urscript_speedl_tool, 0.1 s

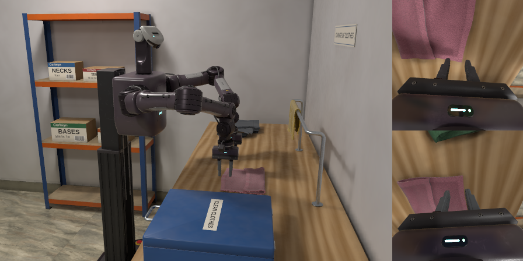R 127 598 1491, 0 100 0, -98 0 18, 36. L 168 597 1710, 0 100 0, -98 0 18, 35. Base. Camera 674, 0 26 97, 100 0 0

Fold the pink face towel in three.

speedl(in_tool([-0.002, 0.005, 0.057, 0.00, 0.00, 0.00]), a=5) # right
rq_move(172) # right
speedl(in_tool([-0.001, 0.005, 0.056, 0.00, 0.00, 0.00]), a=5) # left
rq_move(175) # left
set_base([0.000, 0.000, 0.00])
